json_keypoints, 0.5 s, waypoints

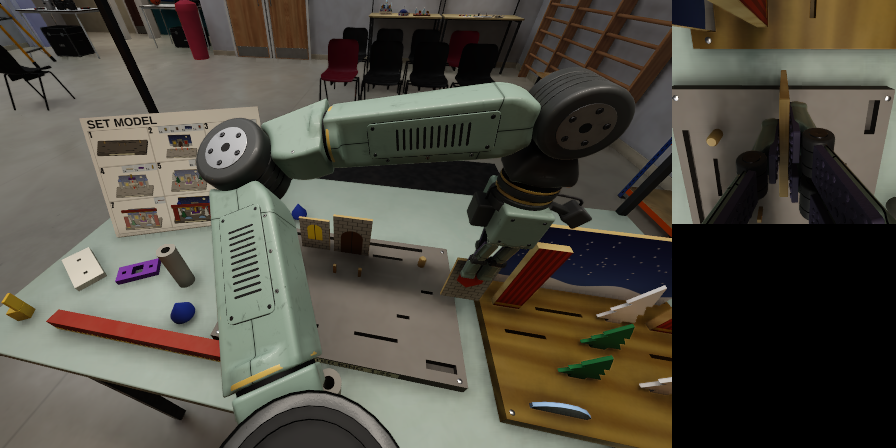R 433 -304 127, 0 -1 -100, -91 42 0, 5. Base. Camera 236 -19 468, 71 -17 -69, -23 -97 0
{"arm": {"points": [433.3, -302.5, 247.2, 444.1, -308.7, 127.2, 421.6, -298.4, 127.2]}, "base": [0.0, 0.0, 0.000]}

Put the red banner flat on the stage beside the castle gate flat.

{"arm": {"points": [549.0, -243.5, 246.3, 557.9, -248.0, 126.3, 539.7, -239.6, 126.3]}, "base": [0.0, 0.1, 0.000]}
